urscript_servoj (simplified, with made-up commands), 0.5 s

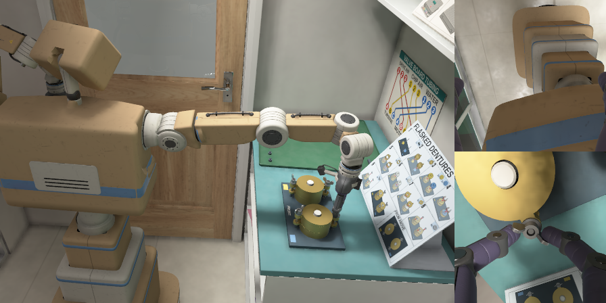R joints 14 105 -93 19 -68 81 47, -50 -795 98, 0 1 -100, 90 -43 0, 20, tips 0 -18 146, 0 19 147. L joints 139 20 -80 140 -65 45 -45, 185 129 172, 0 0 -100, 0 -100 0, 126, tips 0 75 146, 0 -74 147. Torso joints 433. Base. Camera -926 -483 895, 82 3 -57, 7 -100 4
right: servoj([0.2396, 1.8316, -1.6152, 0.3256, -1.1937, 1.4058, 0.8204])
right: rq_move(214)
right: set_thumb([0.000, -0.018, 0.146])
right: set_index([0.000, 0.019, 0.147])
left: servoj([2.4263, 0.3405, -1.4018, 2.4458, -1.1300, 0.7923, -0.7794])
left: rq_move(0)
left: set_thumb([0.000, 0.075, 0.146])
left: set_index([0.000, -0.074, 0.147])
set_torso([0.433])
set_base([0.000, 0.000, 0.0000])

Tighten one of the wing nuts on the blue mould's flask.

right: servoj([0.3297, 1.9529, -1.7470, 0.4205, -1.1721, 1.4333, 0.6970])
right: rq_move(231)
right: set_thumb([0.000, -0.015, 0.145])
right: set_index([0.000, 0.014, 0.146])
left: servoj([2.4270, 0.3398, -1.4003, 2.4468, -1.1289, 0.7928, -0.7766])
